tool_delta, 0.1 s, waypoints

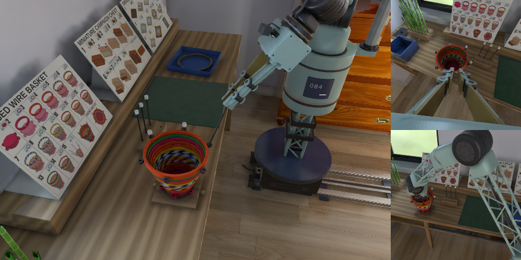R 105 511 718, -62 78 -12, -7 9 99, 13. Base. Camera 859, 0 66 75, 100 0 0

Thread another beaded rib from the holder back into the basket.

R486501538500500500487 B500500500
